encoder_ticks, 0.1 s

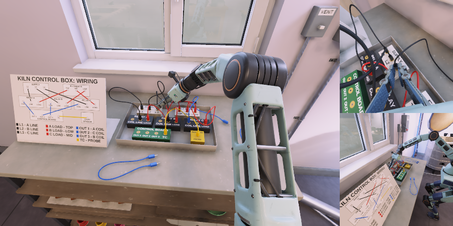R joints 1 48 13 74 41 47 -90, 691 250 74, 21 64 -74, 95 -33 -1, 11. Torso joints 241. Base. Camera 5 142 589, 77 6 -63, 8 -100 0
2056,2598,2191,2885,2513,2583,1024,11,241,0,0,2048

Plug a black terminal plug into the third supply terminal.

2056,2601,2191,2887,2513,2578,1022,0,241,0,0,2048
